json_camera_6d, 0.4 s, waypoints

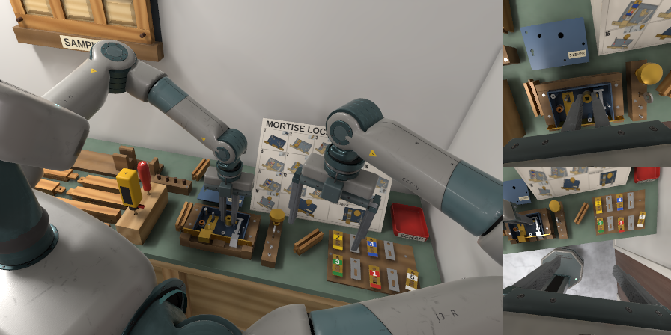R 151 130 699, -5 77 63, 88 34 -34, 128. L -68 147 988, -5 78 63, 98 17 -13, 20. Base. Camera 805, 5 -77 -64
{"right": {"position": [0.151, 0.130, 0.699], "rotation": [0.473, -0.540, 0.696, 0.879, 0.337, -0.336], "gripper": 0.128}, "left": {"position": [-0.068, 0.147, 0.988], "rotation": [0.208, -0.608, 0.766, 0.977, 0.171, -0.130], "gripper": 0.020}, "base": [0.000, 0.000, 0.000]}

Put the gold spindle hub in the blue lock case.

{"right": {"position": [0.151, 0.130, 0.699], "rotation": [0.473, -0.540, 0.696, 0.879, 0.338, -0.336], "gripper": 0.128}, "left": {"position": [-0.067, 0.147, 0.988], "rotation": [0.208, -0.608, 0.766, 0.977, 0.172, -0.129], "gripper": 0.035}, "base": [0.000, 0.000, 0.001]}
